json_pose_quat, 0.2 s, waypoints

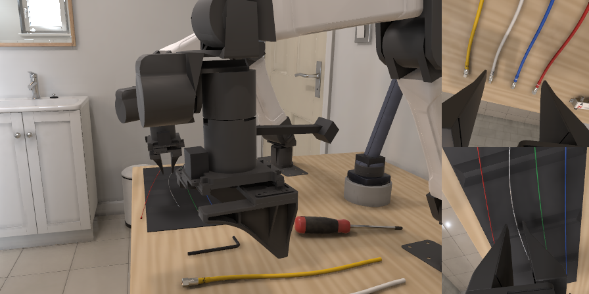R 411 -230 49, -7 0 -100, -98 16 7, 20. L 397 296 122, -3 0 -100, 2 100 0, 75. Camera 590 681 337, -32 -91 -25, -94 33 -1
{"right": {"position": [0.411, -0.230, 0.049], "rotation": [0.030, 0.646, -0.762, -0.022], "gripper": 0.020}, "left": {"position": [0.397, 0.296, 0.122], "rotation": [0.013, -0.010, -1.000, -0.001], "gripper": 0.075}}

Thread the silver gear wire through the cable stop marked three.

{"right": {"position": [0.419, -0.190, 0.048], "rotation": [0.039, 0.648, -0.761, -0.016]}}
